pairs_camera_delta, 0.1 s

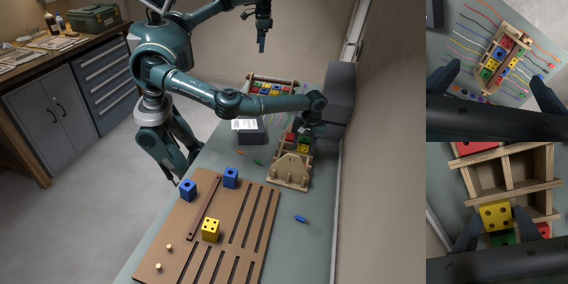R 355 20 1010, 3 77 64, -92 -23 31, 52. L 219 -450 1194, 3 76 65, 5 -65 76, 110. Base. Camera 1599, -3 -76 -65

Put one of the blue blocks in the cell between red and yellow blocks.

R: position x=+0 y=-3 z=-3 rotation rx=-0.1 ry=+0.0 rz=-0.1 grip=+6 | base forward=+0 left=+0 turn_left=+0.0
